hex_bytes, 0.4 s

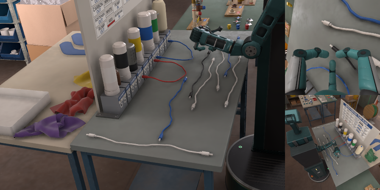R 265 809 1838, 22 82 53, -31 57 -76, 22, tips 0 -19 136, 16 9 137, -17 10 136. Base. Camera 850, -6 50 86, 99 12 0

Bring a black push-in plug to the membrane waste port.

82F85A98B7FD7F37EBD9A800800800800800800800800800800800800
